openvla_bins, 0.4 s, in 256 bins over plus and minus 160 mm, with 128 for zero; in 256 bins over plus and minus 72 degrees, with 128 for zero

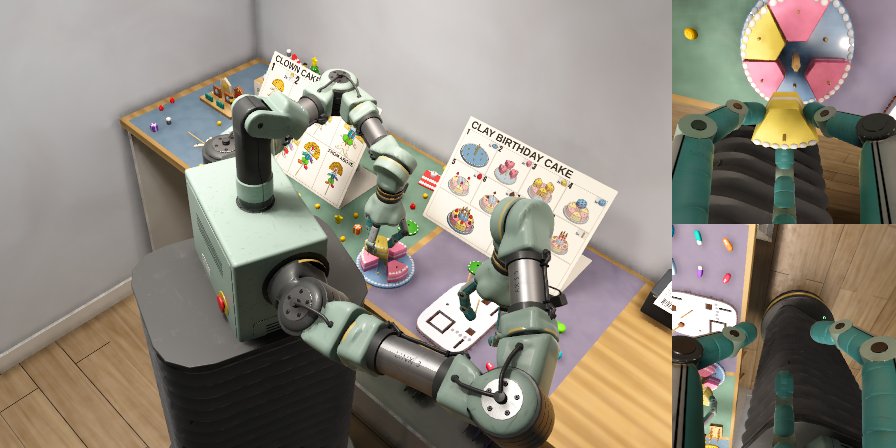R 271 172 1161, -4 73 69, -87 31 -38, 53, tips 0 -35 147, 30 17 147, -30 18 146. L 103 43 1595, -10 71 69, 99 8 7, 37, tips 0 27 146, 23 -13 146, -23 -13 146. Base. Camera 2018, 4 -73 -68

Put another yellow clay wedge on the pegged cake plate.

128 128 128 128 128 128 95 128 128 128 128 128 128 128 128 128 128 129 128 128 128 128 39 128 128 128 128 128 128 128 128 128 128 128 128
